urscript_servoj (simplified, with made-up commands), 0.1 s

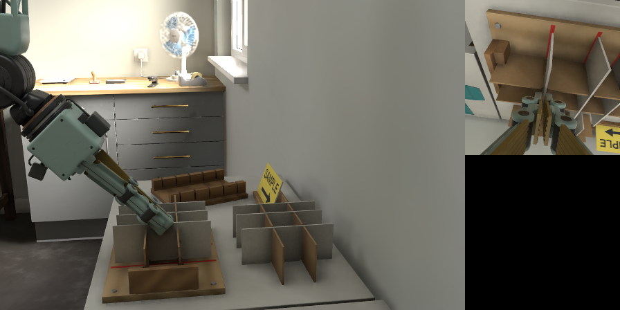R joints -7 42 142 7 -46 1, 737 58 98, 68 0 -73, 0 100 0, 2. Torso joints 155. Base. Camera 757 -773 433, 13 96 -26, 99 -13 -1
servoj([-0.1239, 0.7281, 2.4758, 0.1215, -0.8082, 0.0090])
rq_move(253)
set_torso([0.155])
set_base([0.000, 0.000, 0.0000])

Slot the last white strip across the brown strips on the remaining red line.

servoj([-0.1234, 0.7441, 2.4722, 0.1180, -0.8191, 0.0130])
rq_move(255)
